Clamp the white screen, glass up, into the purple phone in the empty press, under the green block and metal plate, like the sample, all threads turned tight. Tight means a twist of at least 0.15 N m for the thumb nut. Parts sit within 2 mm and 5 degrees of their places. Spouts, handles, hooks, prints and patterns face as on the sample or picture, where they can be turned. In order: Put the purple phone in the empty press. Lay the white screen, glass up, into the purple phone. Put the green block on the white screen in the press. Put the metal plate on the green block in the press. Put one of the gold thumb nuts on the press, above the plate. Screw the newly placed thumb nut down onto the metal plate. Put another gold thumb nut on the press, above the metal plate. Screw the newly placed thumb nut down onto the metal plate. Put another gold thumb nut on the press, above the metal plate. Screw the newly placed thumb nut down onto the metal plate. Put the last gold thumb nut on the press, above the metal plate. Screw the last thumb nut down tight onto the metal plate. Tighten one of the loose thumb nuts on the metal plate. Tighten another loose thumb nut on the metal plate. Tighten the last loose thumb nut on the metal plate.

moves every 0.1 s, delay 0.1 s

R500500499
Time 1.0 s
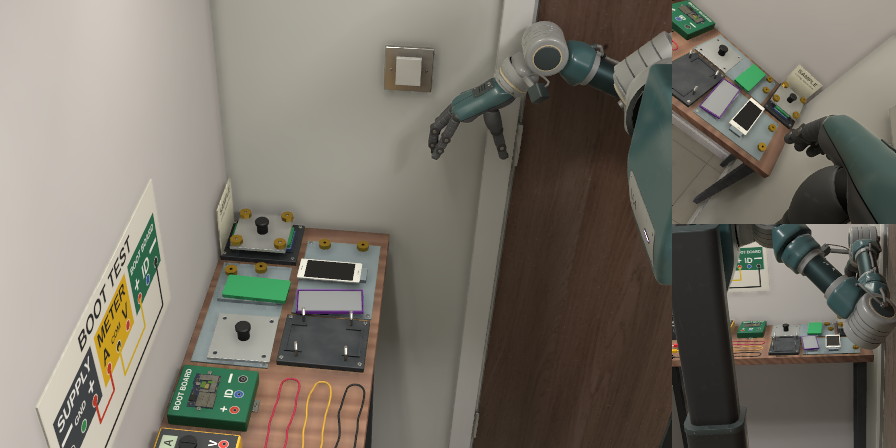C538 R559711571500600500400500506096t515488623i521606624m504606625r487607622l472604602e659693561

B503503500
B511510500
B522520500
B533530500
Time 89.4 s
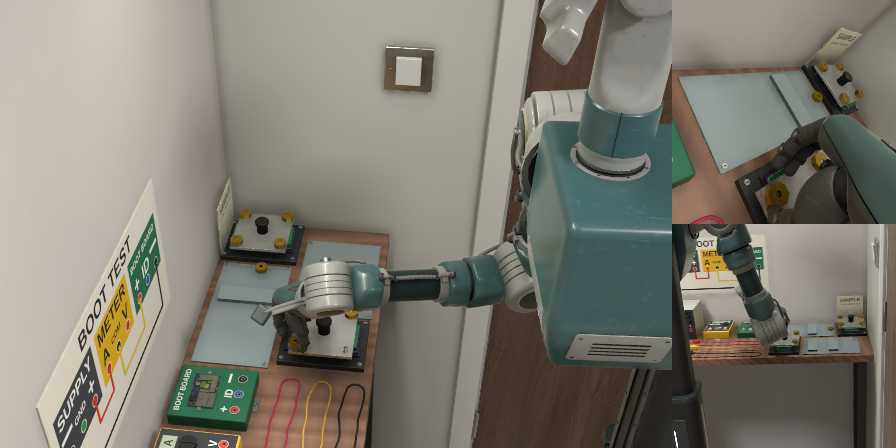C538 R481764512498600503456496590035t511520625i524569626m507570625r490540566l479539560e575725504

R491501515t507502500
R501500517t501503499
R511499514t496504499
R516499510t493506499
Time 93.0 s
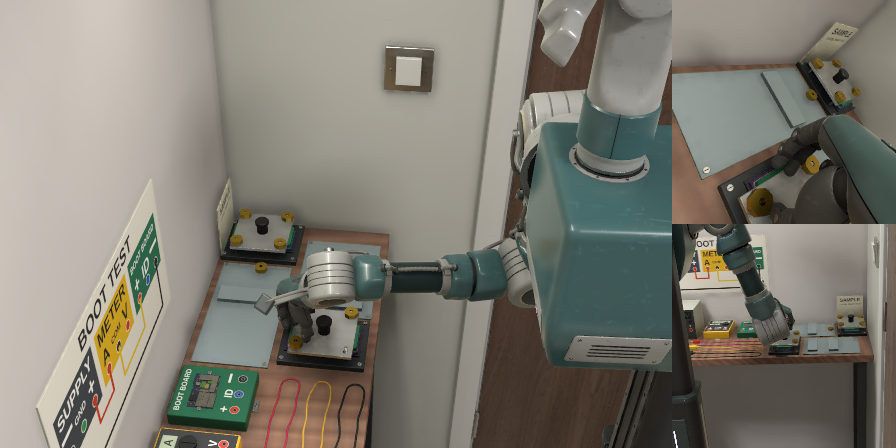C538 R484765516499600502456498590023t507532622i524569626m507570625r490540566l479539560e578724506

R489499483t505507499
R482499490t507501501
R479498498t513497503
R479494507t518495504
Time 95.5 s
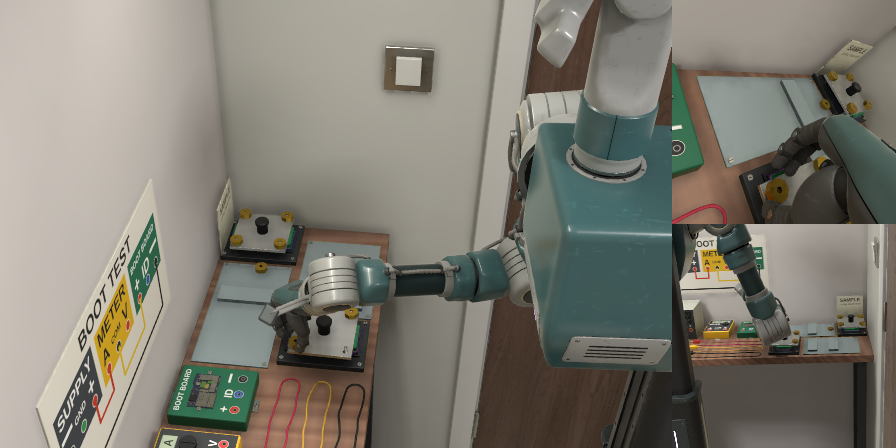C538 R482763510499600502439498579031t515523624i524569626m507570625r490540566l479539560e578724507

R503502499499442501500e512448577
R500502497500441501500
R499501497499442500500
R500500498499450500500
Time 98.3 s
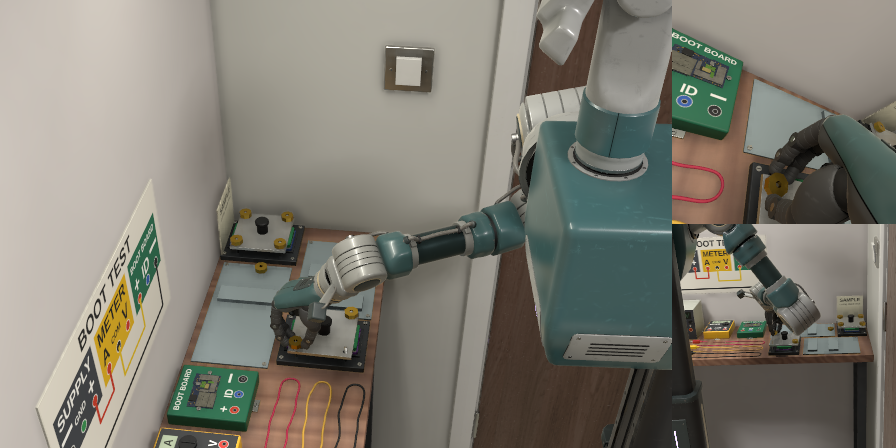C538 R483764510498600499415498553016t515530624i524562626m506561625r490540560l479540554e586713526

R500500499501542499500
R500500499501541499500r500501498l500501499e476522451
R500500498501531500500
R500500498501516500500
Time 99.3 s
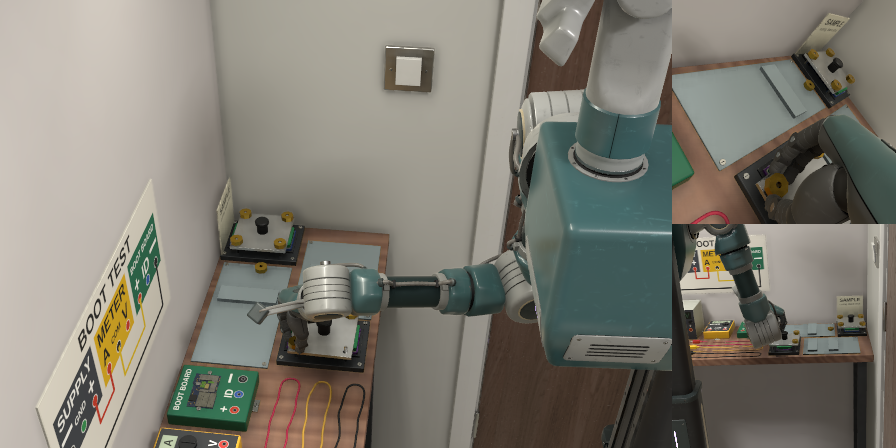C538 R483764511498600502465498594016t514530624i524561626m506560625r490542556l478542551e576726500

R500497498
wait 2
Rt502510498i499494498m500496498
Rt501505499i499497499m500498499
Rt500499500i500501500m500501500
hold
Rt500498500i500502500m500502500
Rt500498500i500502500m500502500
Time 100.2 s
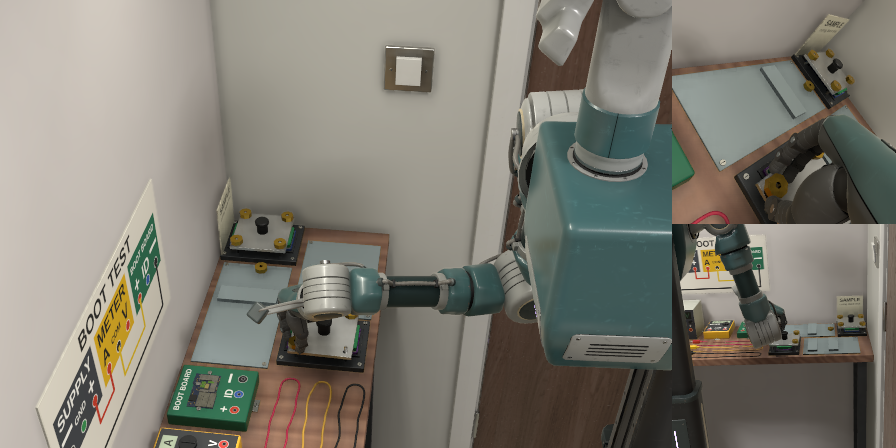C538 R483764510498600502465497594020t514528624i524563626m506562626r490543556l478542551e575726500

Rt500497500i500503500m500503500
Rt501495500i500508499m500508499r500498503l500500502
Rt501497500i500506499m500506499r500498506l500499503
Rt501499500r500498506l501497504
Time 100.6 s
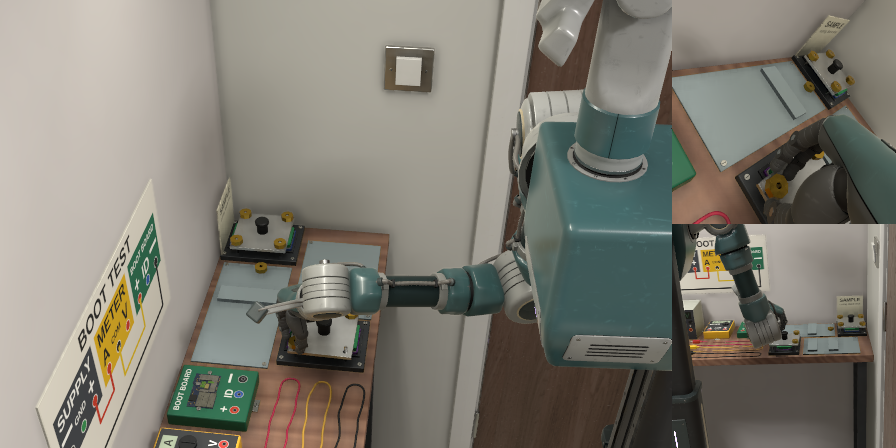C538 R483764510498600502465498594027t514525624i524567626m506566626r490542557l478542551e575726500

Ri499500500r500500503l501498505
R500500502r500500502l500500503
R499500505500500499500r500500502l500500503
R494500506
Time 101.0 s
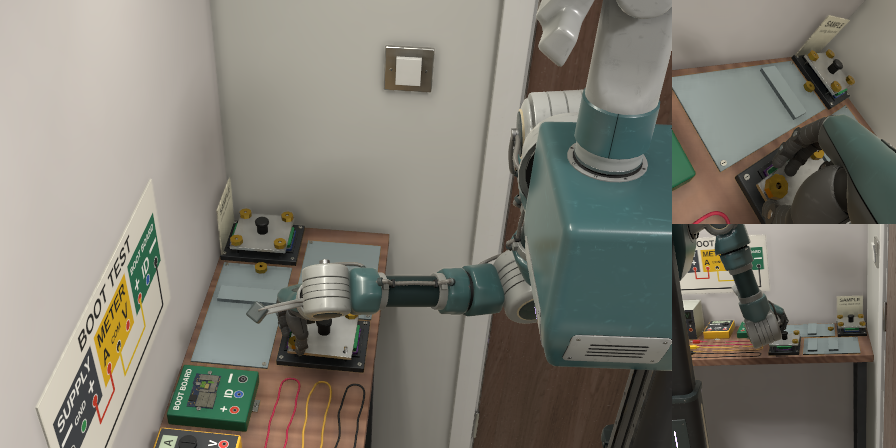C538 R483764510498600502465498594032t515524624i523570626m506570625r490540562l478539557e575726500

R487500504r500500502
R485499506501500500500r500500502l501500501
R488500512t502505499
R496500517t501507499
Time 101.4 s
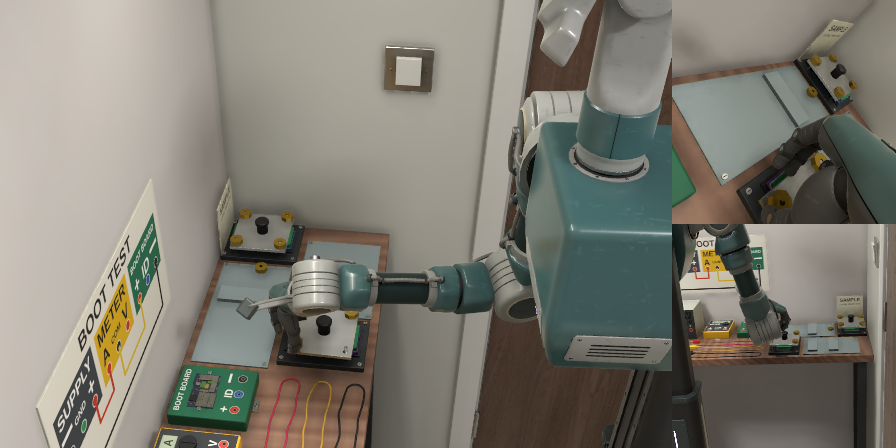C538 R479764513499600502465498594036t514519625i523570626m506570625r490540565l479539559e571726500

R506500518
R515500512t497507499
R520500504t494503500e518497508
R519499493t494500500
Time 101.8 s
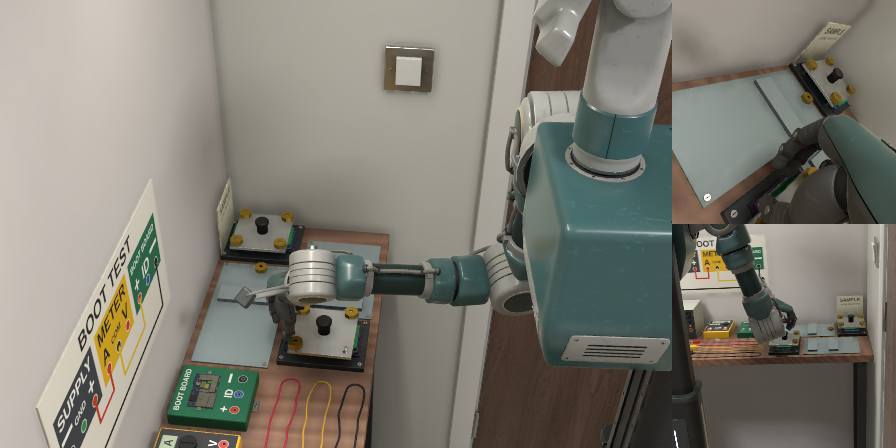C538 R479764519499600502465498594028t519528624i523570626m506570625r490540566l479539559e572725503

R514500485t495497501
R504500481t497496501
R495501481t500494501
R493500485t502493501
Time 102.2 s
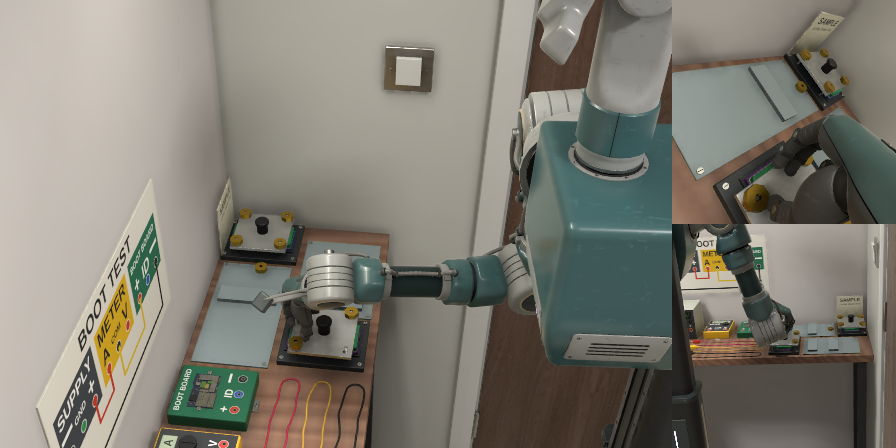C538 R485764515499600502465497594025t511530624i523570626m506570625r490540566l479539559e577725503

R495498490t506494501
R499498495t507497501
Rt503499500
Rt501501500
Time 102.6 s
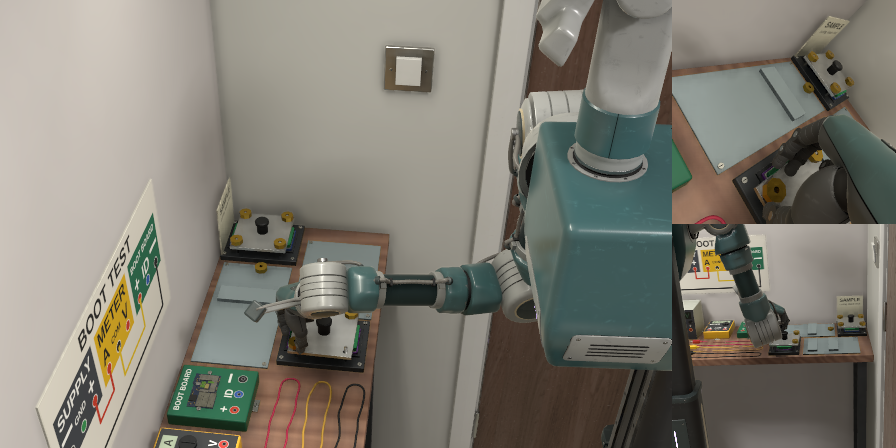C538 R483764511499600502465497594033t515522625i523570626m506570625r490540566l479539559e575726500

hold
Rt500502500
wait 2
R500501501
R498502503
R492501503
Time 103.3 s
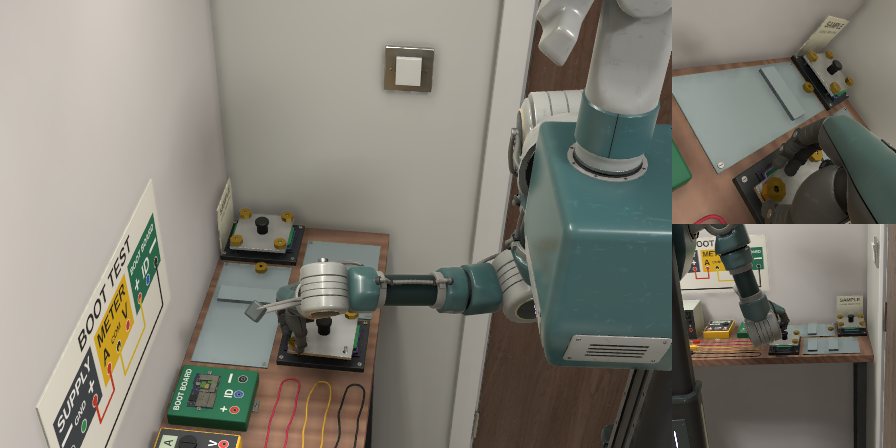C538 R483764511499600502465498594032t515524625i523570626m506570625r490540566l479539559e575726500

R486500504
R486500509
R491500515t501506499
R500500518t500509499
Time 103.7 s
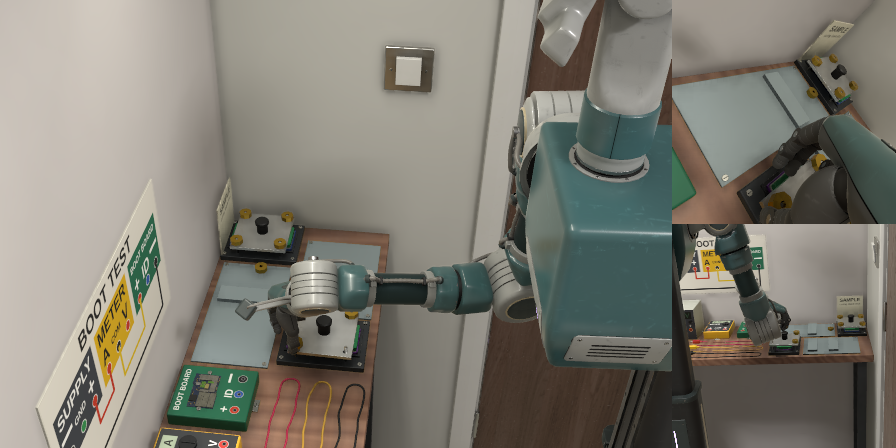C538 R479764513499600502465498594037t515518625i523570626m506570625r490540566l479539559e571726500

R510500516t498509498
R518500509t495508498e516497511
R521500500t491504499
R517500490t492499500
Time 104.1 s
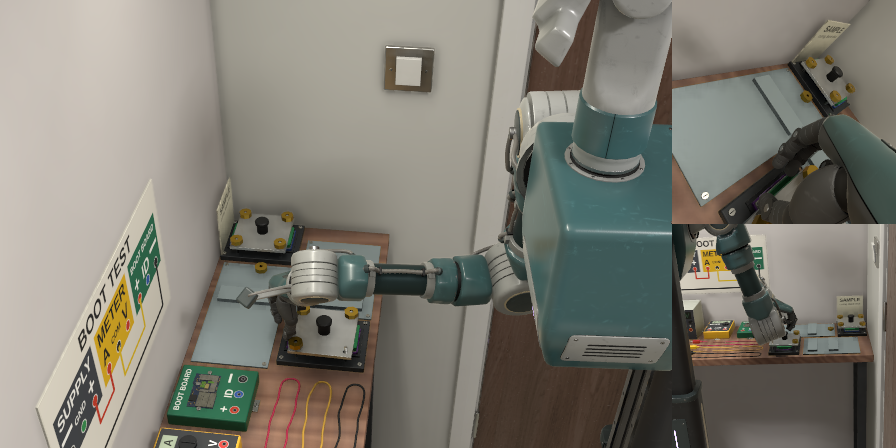C538 R480764519499600502465497594026t519529623i523570626m506570625r490540566l479539559e573725504

R509500483t496496501
R499500481t500495501
R492500484t502494501
R485500490t505494502
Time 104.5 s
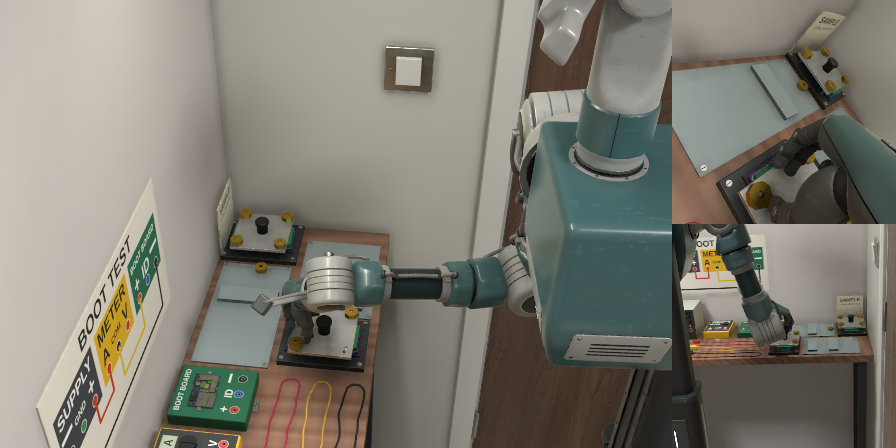C538 R485764515499600503465497594026t510529623i523570626m506570625r490540566l479539559e577726502

R482500498t507496501
R484499508t508500501
R490499515t507503500
R499499518t504506500
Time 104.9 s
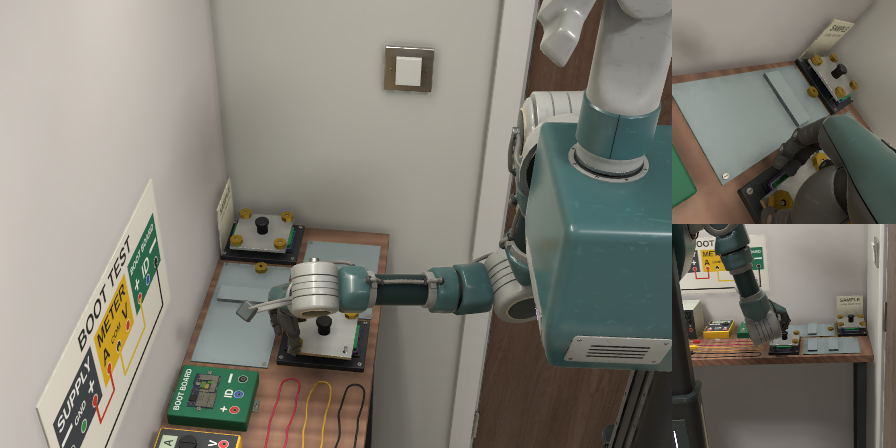C538 R478764514499600502465498593038t516517625i523570626m506570625r490540566l479539559e570726501

R508500516t501508499
R516499510t497508499
R520500503t493507499
R519500493t488502500
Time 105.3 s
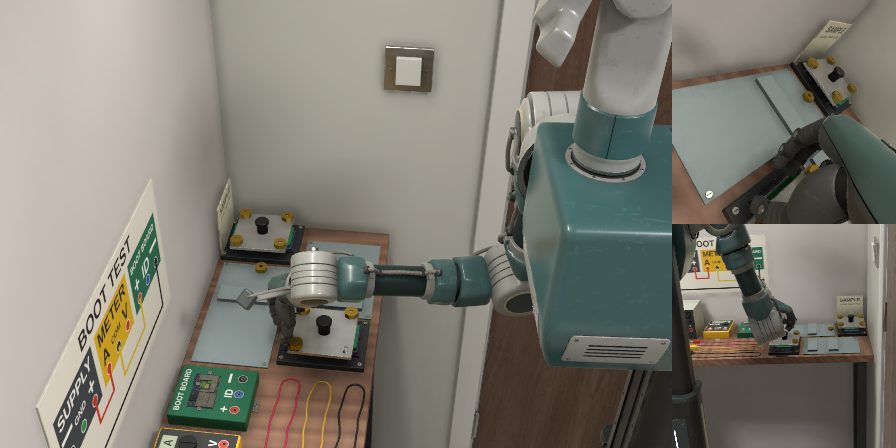C538 R480764519499600502465498594030t527525624i523570626m506570625r490540566l479539559e573726503

R514500485500499500500t489495500e509500499
R503500480t491491501
R493500481t495488502
R485501488t499489502
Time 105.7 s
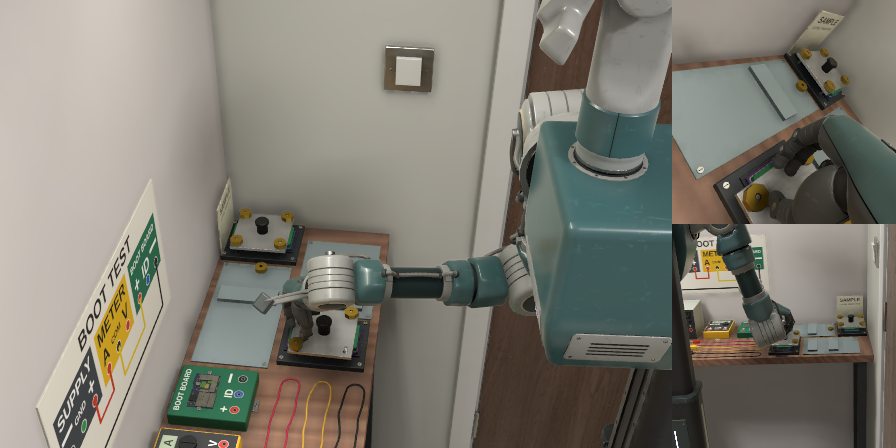C538 R485764515499600503465497594023t512532622i523570626m506570625r490540566l479539559e577726502

R482501496t504491502
R484501507t508496501
R489500515t509501501
R497495521t508506500
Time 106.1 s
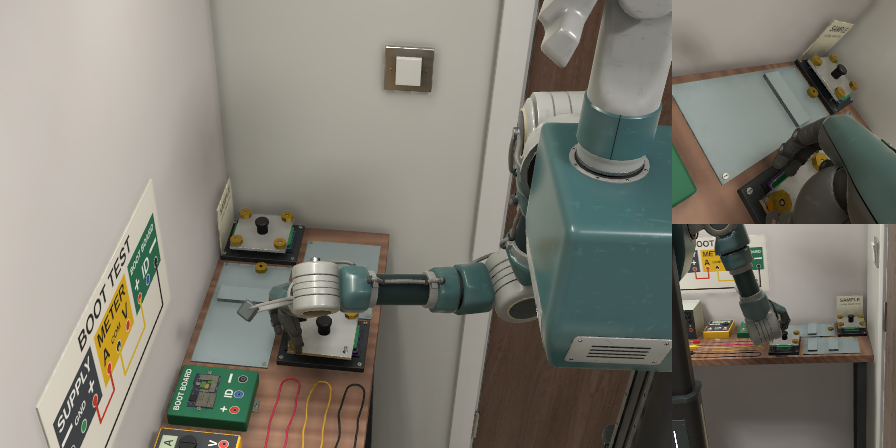C538 R479764513499600502464498593040t509515625i523570626m506570625r490540566l479539559e571726501

R505492523t505511500
R516493517t500515499
R525496506t495518498
R526498493t487519498e521498502
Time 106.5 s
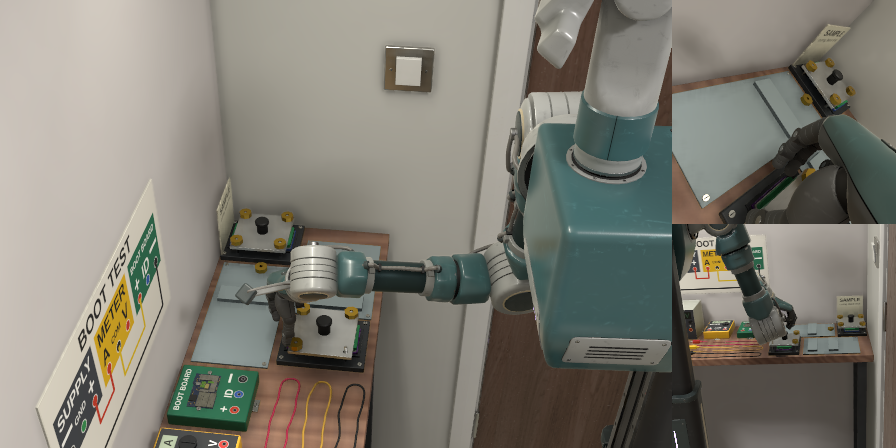C538 R479763519498600501464498593044t528512625i523570626m506570625r490540566l479539559e573725504

R520498484t480517498
R507498481t475513499
R494499480t488502499
R489500487t498494501
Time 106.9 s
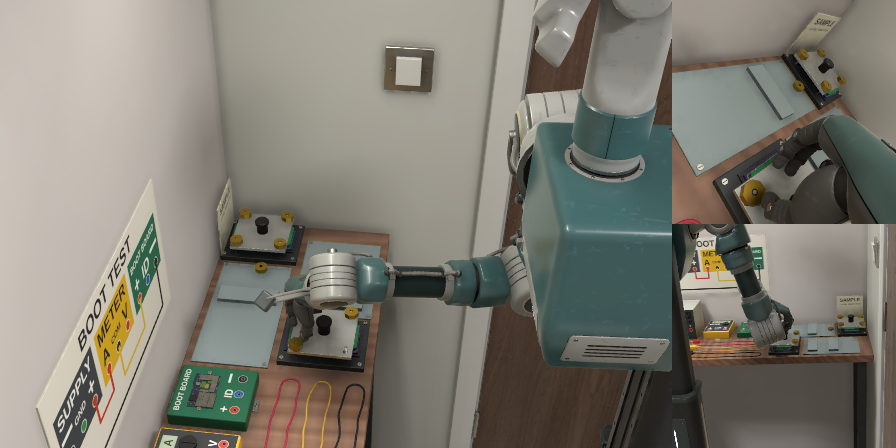C538 R486762514498600502465497594024t516531623i523570626m506570625r490540566l479539559e578726502

R494501494t502492502
hold
hold
hold
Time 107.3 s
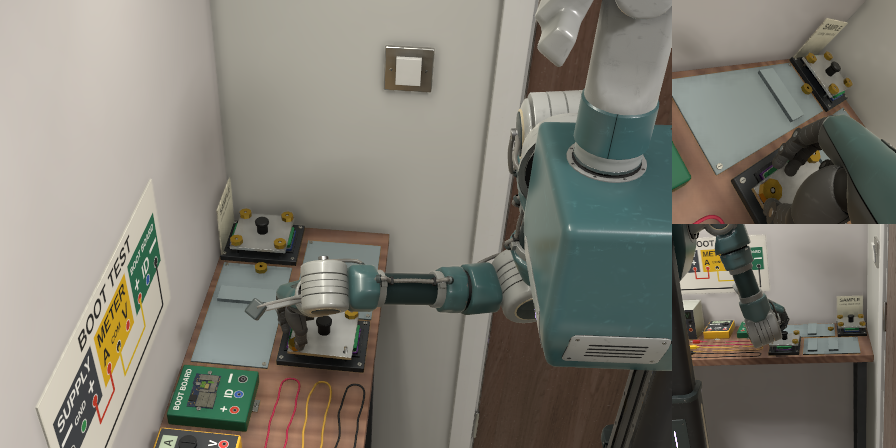C538 R483762511499600502465497593030t515525624i523570626m506570625r490540566l479539559e575726500

R501498499t500499500
R500495499
R500491500500499500500
R499489505500496500500
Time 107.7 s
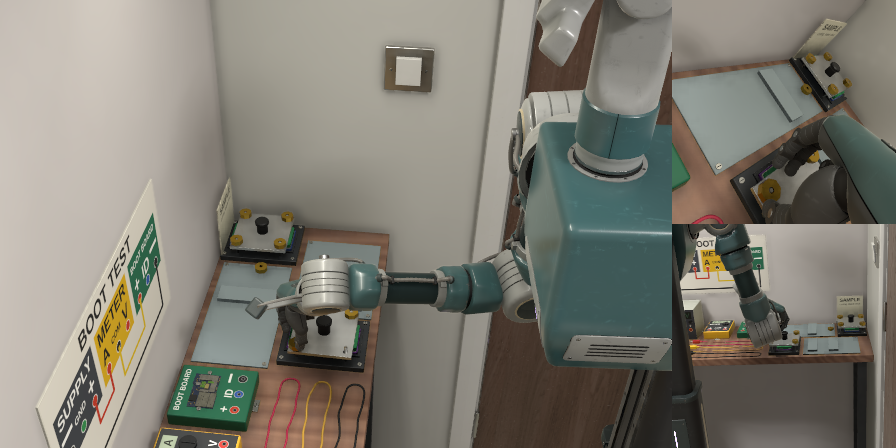C538 R483762511499600502465497593031t515524625i523570626m506570625r490540566l479539559e575726500

R497489511500492500500
R495494517500487500500
R494499521500484500500
R493502524500482500500e508485534
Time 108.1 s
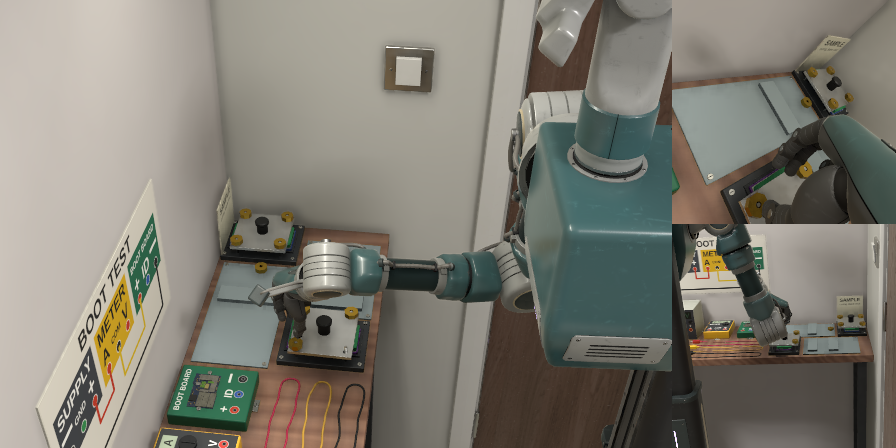C538 R481758515499600502455498589031t515524625i523570626m506570625r490540566l479539559e575725506

R492502526500481500500
R491502527500480501500
R491503526500480501500
R492503527500480501500
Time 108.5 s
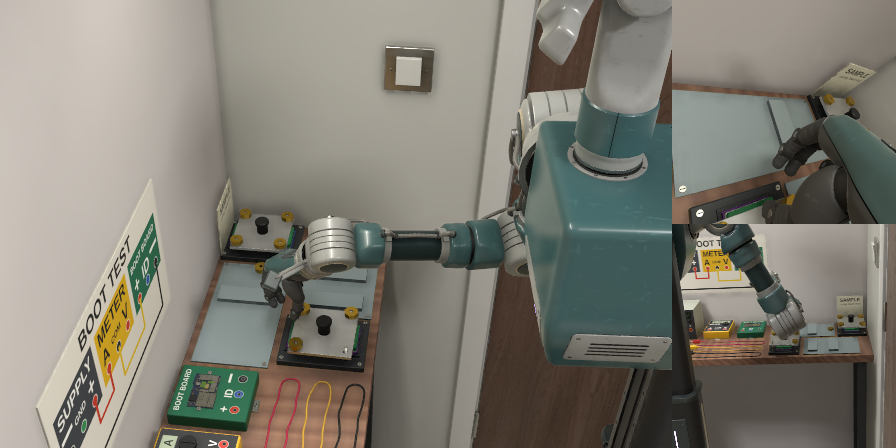C538 R478759526499600502433498574031t515524625i523570626m506570625r490540566l479539559e579718519

R492503527500480500500
R492502526500480500500
R491502526500480500500
R491503526500480501500
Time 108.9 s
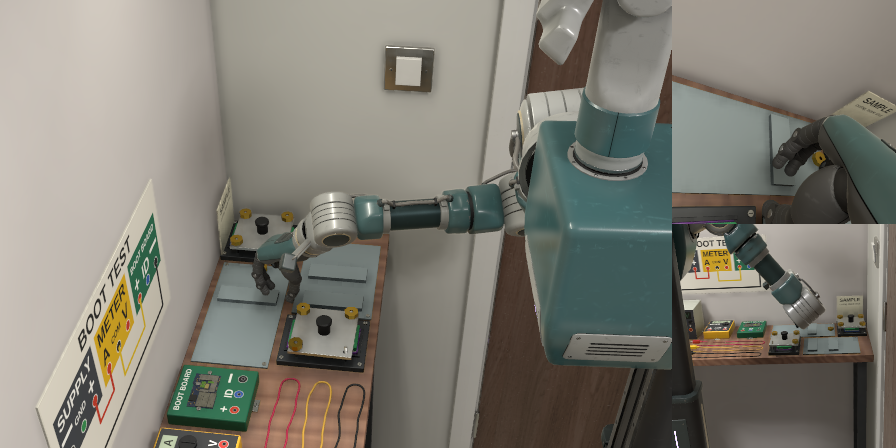C538 R475761538499600501414498552031t515524625i523570626m506570625r490540566l479539559e580709532

R491503526500480501500
R492502526500480501500
R492502526500480500500
R492502527500481500500
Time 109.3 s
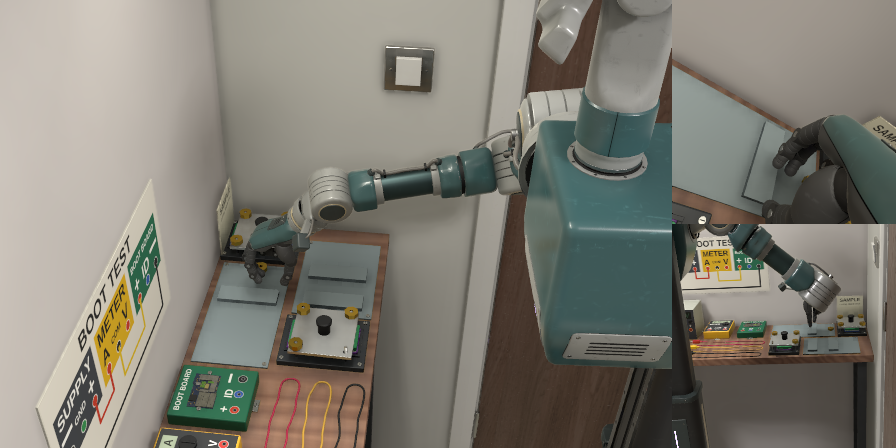C538 R471762549499600501403498525031t515524625i523570626m506570625r490540566l479539559e577698544

R492502527500481500500
R492502526500481501500
R492502524500482501500
R494501519500485501500
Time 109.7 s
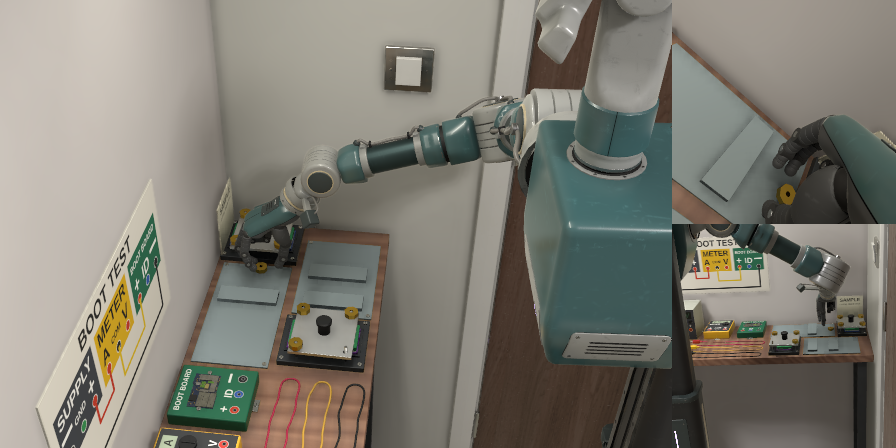C538 R468763561499600501400499498031t515524625i523570626m506570625r490540566l479539559e569688551

R495502513500488500500
R497504507500492500500
R499506502500495500500
hold
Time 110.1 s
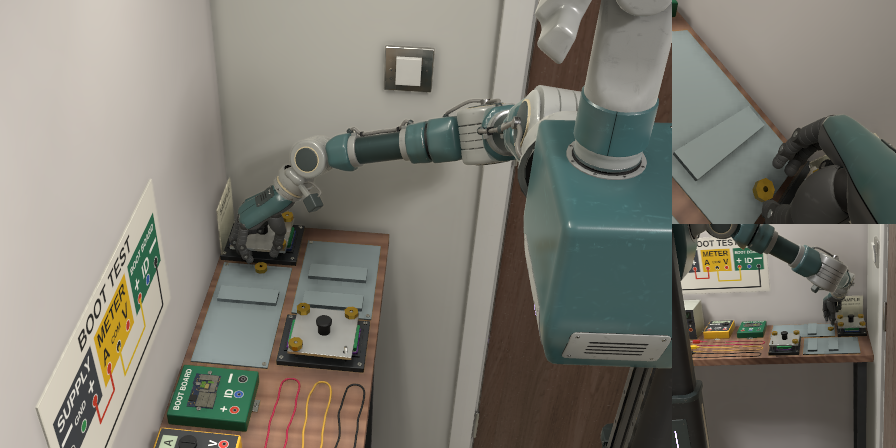C538 R465765568498600500402499481031t515524625i523570626m506570625r490540566l479539559e563690549

R502501499
hold
hold
hold
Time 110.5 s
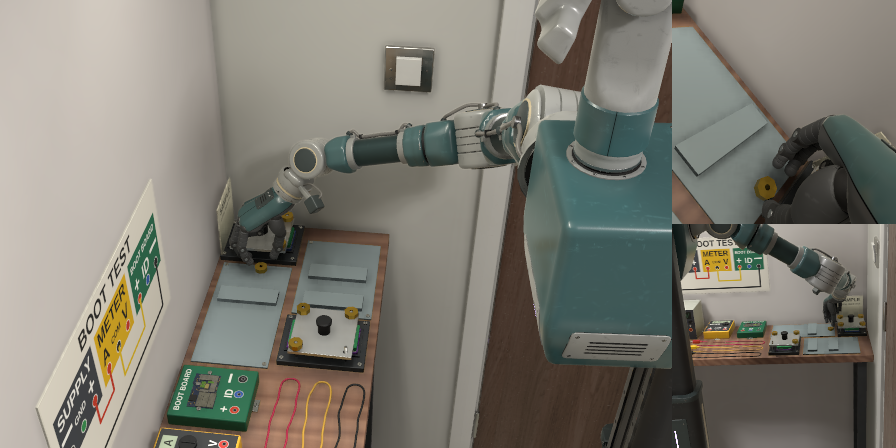C538 R465766568498600500402499479031t515524625i523570626m506570625r490540566l479539559e562691549

hold
hold
R501498499
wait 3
R500500499500501500500
R500503499
R500507498
R501509498
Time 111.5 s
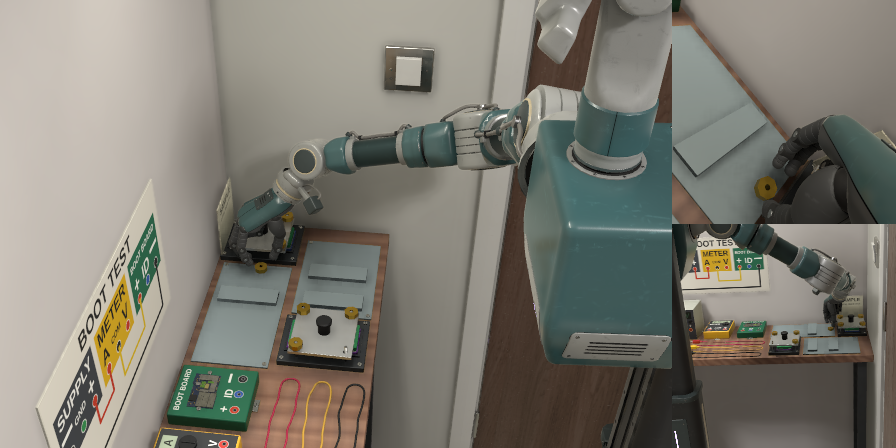C538 R465767568499600500402499480031t515524625i523570626m506570625r490540566l479539559e561692548

R501509499
R501508499
R501506499
R501504499
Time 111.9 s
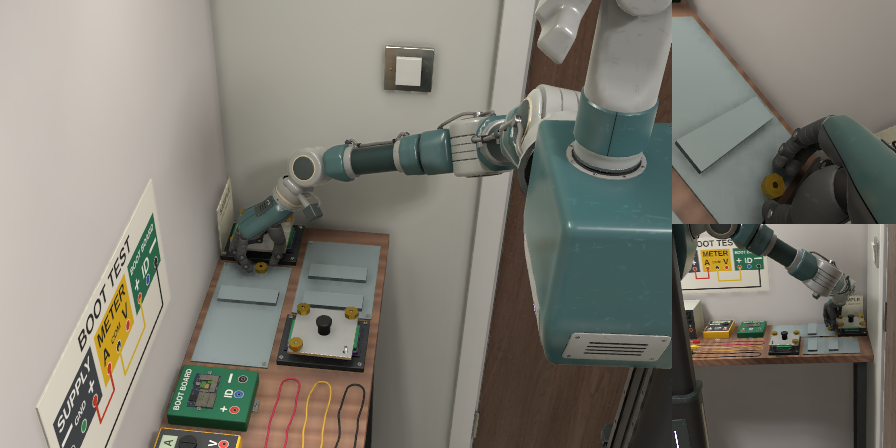C538 R465771568499600500402499480031t515524625i523570626m506570625r490540566l479539559e560694546

hold
hold
hold
Rt500506500i500494500m500495500
hold
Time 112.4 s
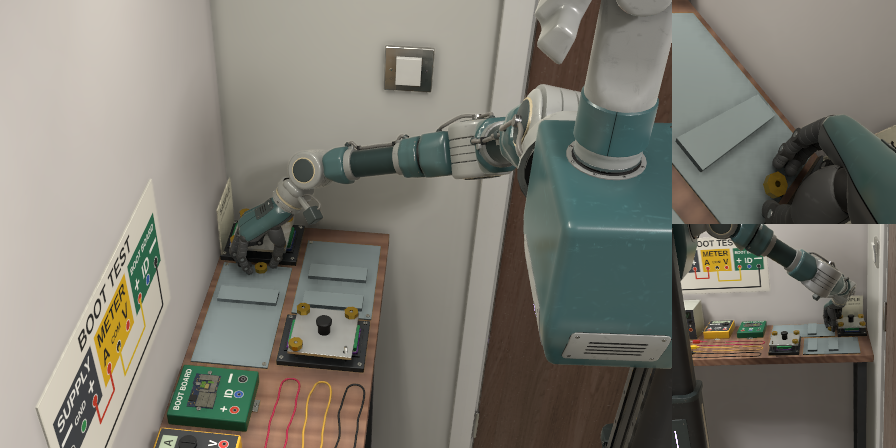C538 R465772568499600500402499480029t515525625i523569626m506569625r490540566l479539559e560695546

Rt500506500i500494500
Rt500505500i500494500m500495500
Rt500500499i500499500
Rm500495500
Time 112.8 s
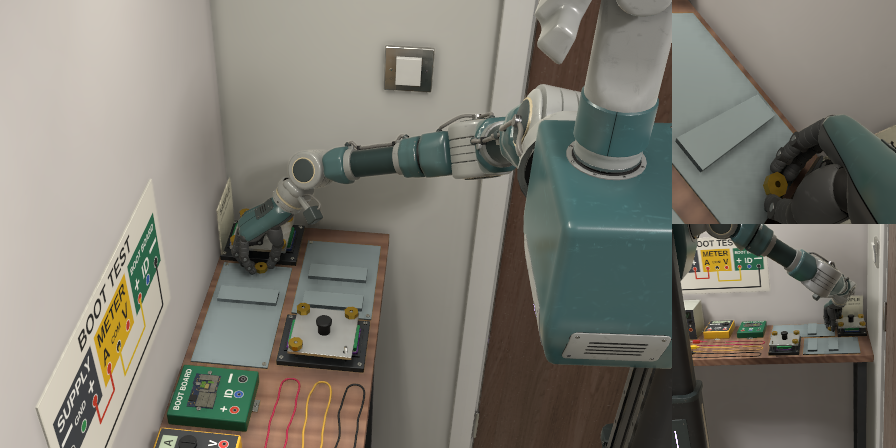C538 R465772568499600500402499480019t514529625i524564626m506564625r490540566l479539559e560695546

Rm500495500
Rm500495500
Rt501503499i500497499m500500499
R502499498t501507499i500495499m500499499r500500498l500500498
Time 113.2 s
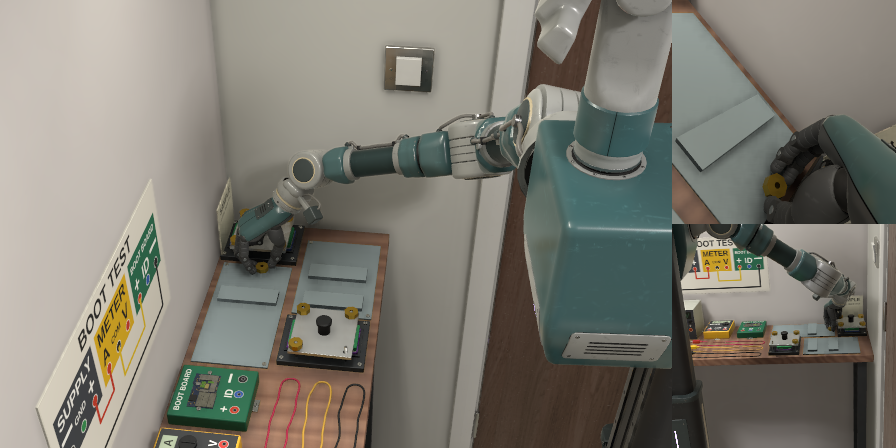C538 R465772568499600500402499480019t515527624i523564626m506559626r490540566l479539559e560695546

Rr500500497
R501499499t500505499i500497499l500500497
R501497499t500506499m500498499r500500497
R501493498i499497499r500500497l501501498
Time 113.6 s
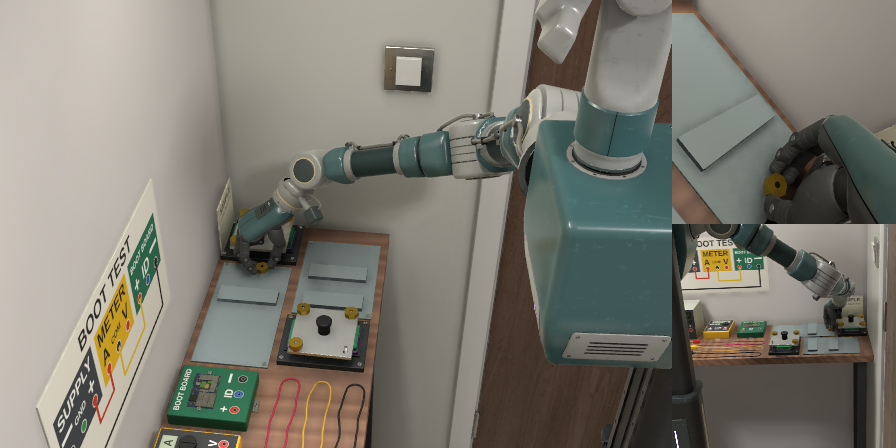C538 R465772568498600500402499480018t515529624i524562625m506560625r490540563l479539557e560695546

R504487495500499501500l501501498
R508482490500497501500r500501498l500501498
R515481480500493500500
R521482470500489500500
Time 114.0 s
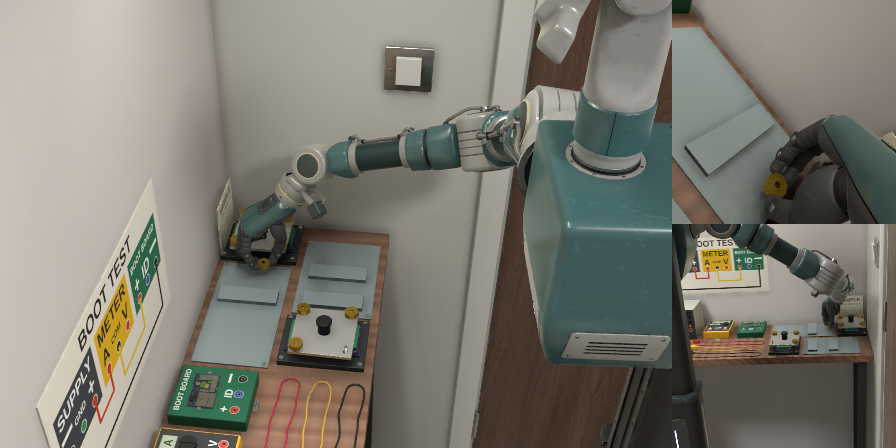C538 R467767565498600500403498477018t514529624i524563625m506560625r490541560l479540554e563692548

R526484462500486500500e524482513
R528485459500485500500i500496499r500501499l500500499e522479513
R528485459500485500500t501507498r500501498
R528485459500485500500t501508498i499495499m500497499l500501498
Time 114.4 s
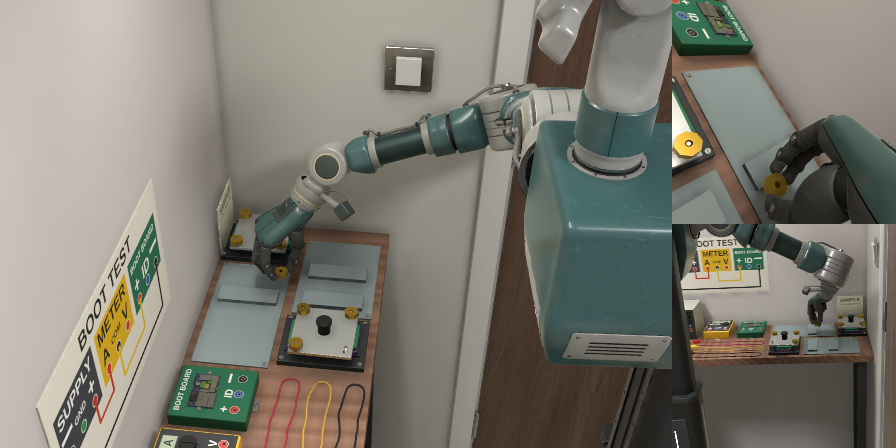C538 R477761550498600501409498459017t514529624i524563625m506560625r490541559l478541553e573684553

R529485459500484499500r500501498
R529486459499484499500t501508498i499494498m500496498
R528485459499485500500r500501498l500500499
R528485459500485500500
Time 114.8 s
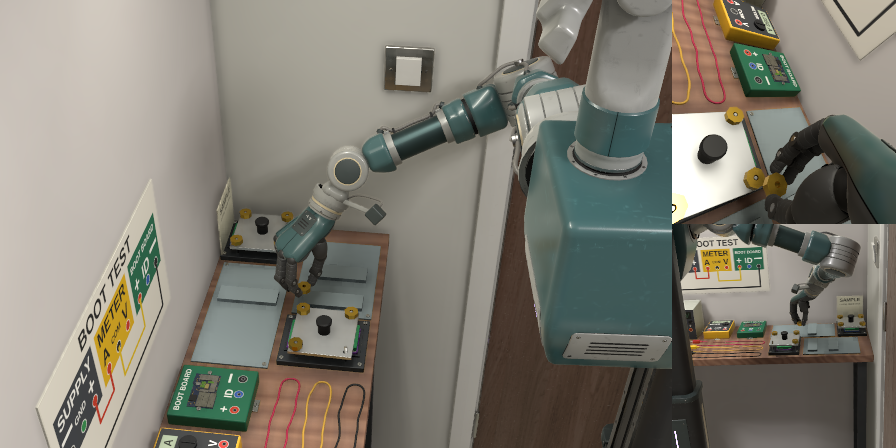C538 R489754531498600500422499437017t515529624i524562625m506560625r490543557l478542552e580673558

R529485459500485500500
R529486459500485500500
R527494460499485499500
R524506464499486499500
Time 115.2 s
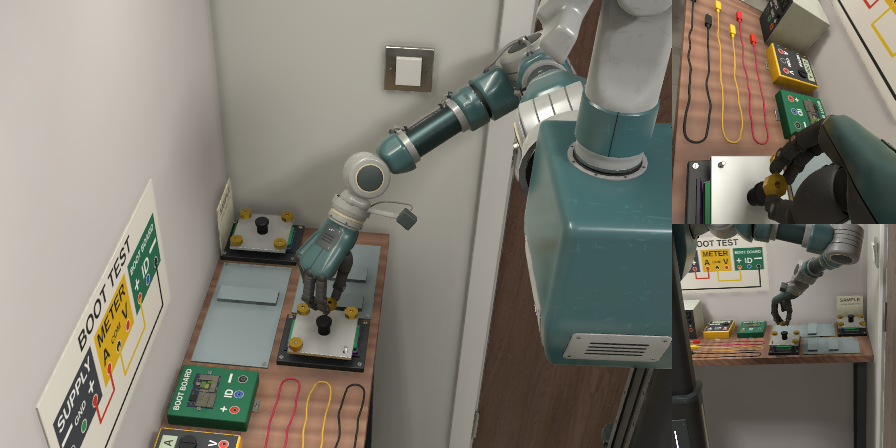C538 R498750516498600501435499424017t514529624i524562625m506560624r490543556l478541551e582666560

R518519473499490500500t502508498i499496499m500498499
R510526486500495500500t502506499m500498500r500500501l501500501
R504524494r500500502
R501517498t501506499
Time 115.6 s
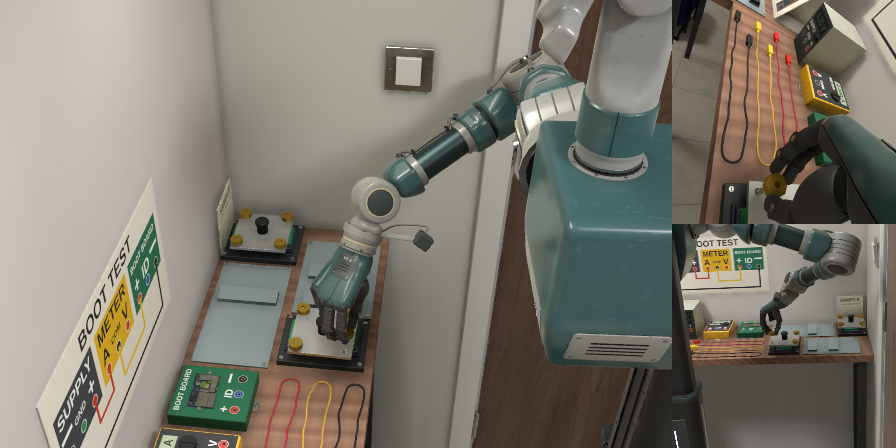C538 R504758507499600500445499417017t515529624i524562625m507560625r490543556l478541551e583673558

R500509499r500499501l500500501
hold
R501500499
R501500499
hold
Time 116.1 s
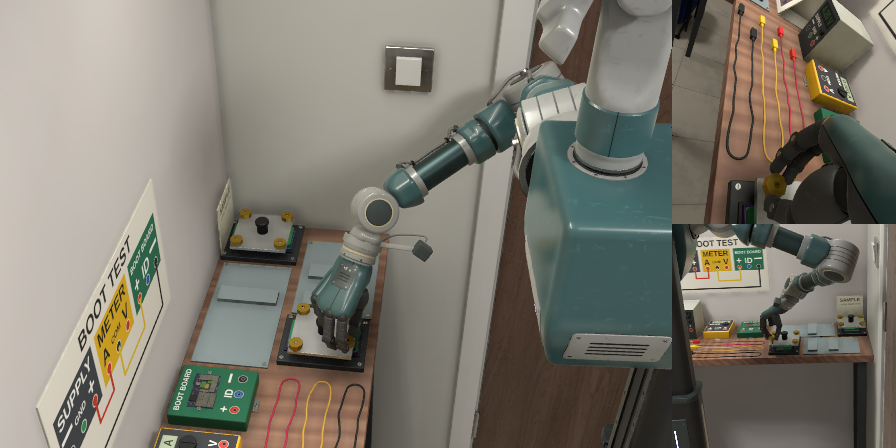C538 R504761507499600500445499417017t515529624i524562625m507560625r490542558l478541553e584677556

R500500499
R499501499
R499503499
R500504499
R500505498
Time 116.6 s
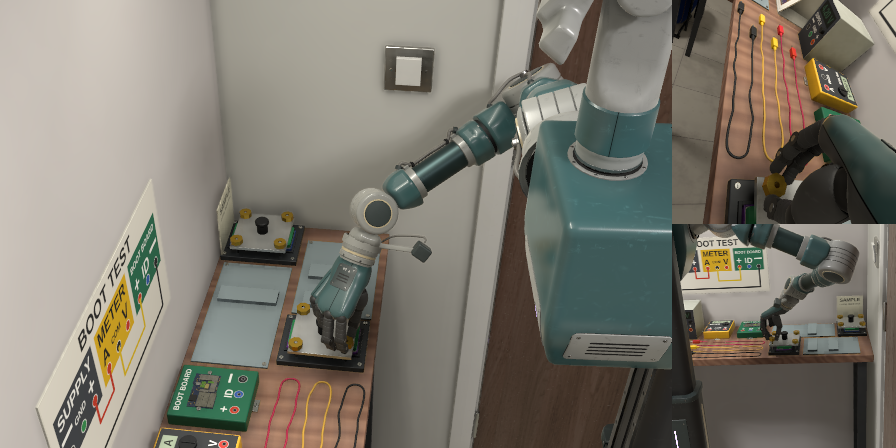C538 R504762507499600500445499417017t515529624i524562625m507560625r490542558l478541553e583678555

R501505499
R501503499
hold
hold
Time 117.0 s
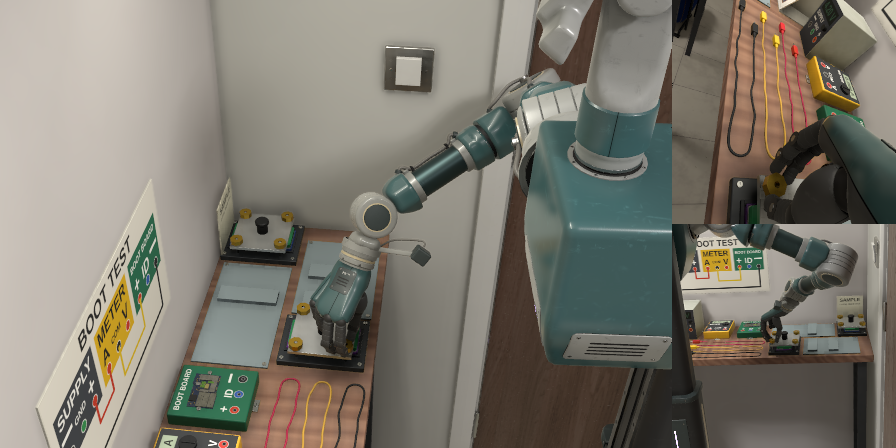C538 R504764507499600500445499417017t515529624i524562625m507560625r490542558l478541553e584680555

hold
R501499499501512500500
R501500499501525499500
R501499499500533500500e525507492
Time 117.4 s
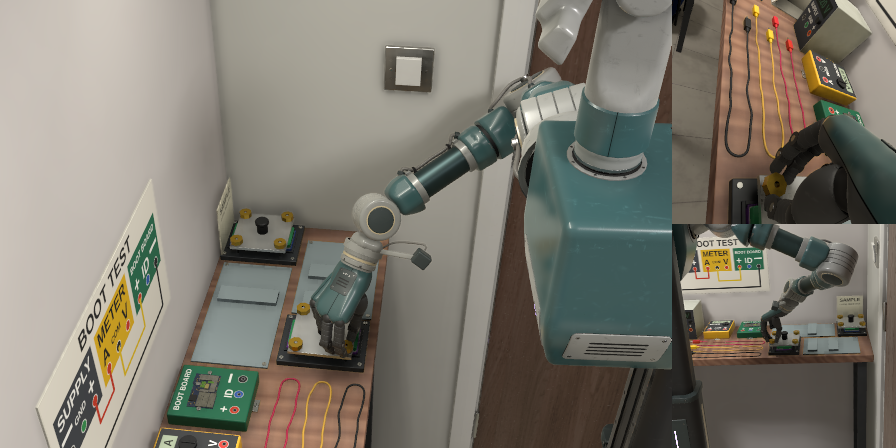C538 R504764507499600500436500423017t515529624i524562625m507560625r490542558l478541553e584680555

R501499499500533501500
R501499499500523501500
Rt501508498
R500500500t502508498m499496498
